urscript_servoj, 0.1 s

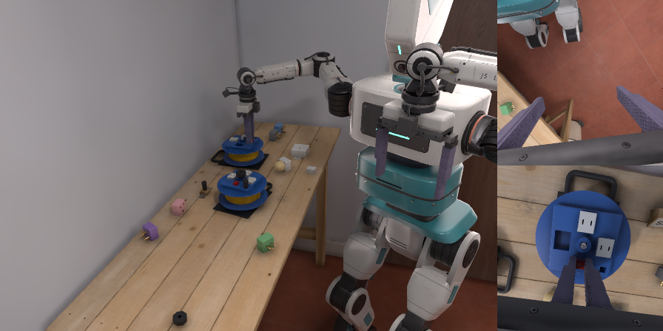R joints 82 132 -85 104 -85 87 32, 112 -644 102, 0 0 -100, -87 -49 0, 15. L joints 140 40 -103 110 132 -97 68, 337 159 324, 0 0 -100, 0 100 0, 128. Torso joints 318. Base. Camera 1082 536 794, -55 -69 -47, -75 65 -7
servoj([1.4237, 2.3121, -1.4852, 1.8124, -1.4814, 1.5239, 0.5580]) # right
rq_move(226) # right
servoj([2.4511, 0.7044, -1.7948, 1.9174, 2.3118, -1.6959, 1.1841]) # left
rq_move(0) # left
set_torso([0.318])
set_base([0.000, 0.000, 0.0000])

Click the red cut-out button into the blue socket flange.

servoj([1.4152, 2.3124, -1.4655, 1.8117, -1.4722, 1.5384, 0.5579]) # right
rq_move(255) # right
servoj([2.4521, 0.7057, -1.7944, 1.9167, 2.3122, -1.6973, 1.1828]) # left
set_base([0.000, 0.000, -0.0005])
